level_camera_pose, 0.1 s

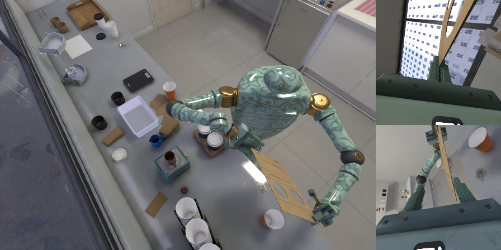R 258 805 325, 79 44 -42, -59 73 -35, 66. L 444 845 47, -70 -67 -24, -57 73 -37, 1. Base. Camera 1199, -4 87 49, 100 5 0
R565701331579544458441573465066 L611711262430433476443573463001 B500500500

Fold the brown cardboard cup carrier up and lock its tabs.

R564704330580543459442573463062 L611711262430433476443573463000
